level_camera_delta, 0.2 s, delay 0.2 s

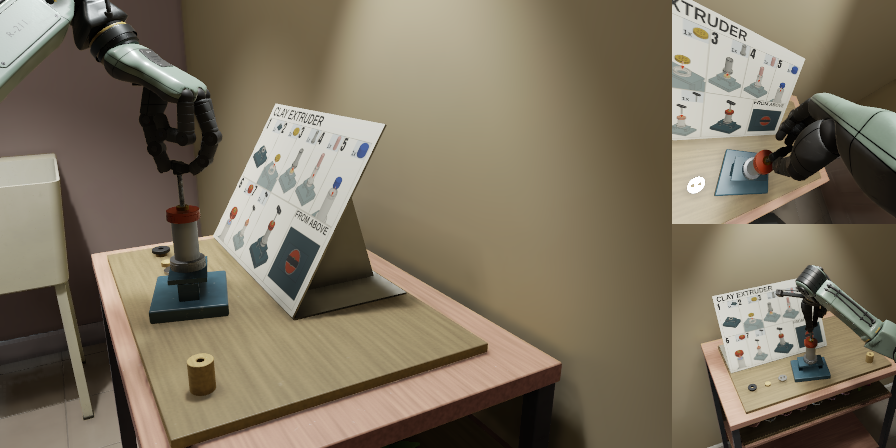R -225 142 794, 0 100 0, 98 0 -19, 30, tips 15 31 149, 30 79 150, 8 81 150, -13 48 79. Camera 376, 0 29 96, 100 1 0

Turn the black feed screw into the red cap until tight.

R501501499500502500485t518514497i500500500m498491497r500500500
